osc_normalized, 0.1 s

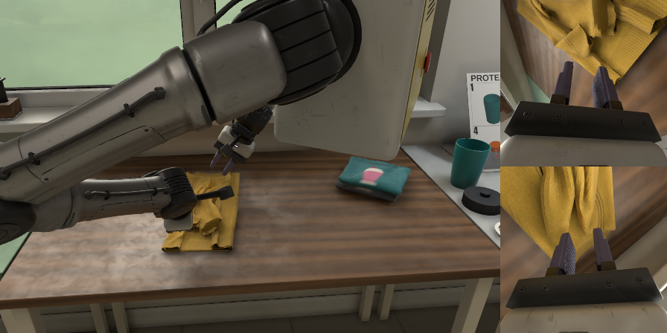R 380 -195 74, 50 21 -84, 80 26 54, 28. L 335 57 78, 34 -58 -74, -39 63 -67, 30. Base. Camera -123 663 584, 38 -80 -46, -90 -43 -1

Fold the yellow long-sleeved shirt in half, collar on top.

[-0.015, -0.013, 0.030, 0.013, 0.047, -0.064, 0.40, 0.020, -0.004, 0.034, 0.046, 0.023, -0.010, 0.35, 0.000, 0.000, 0.000]
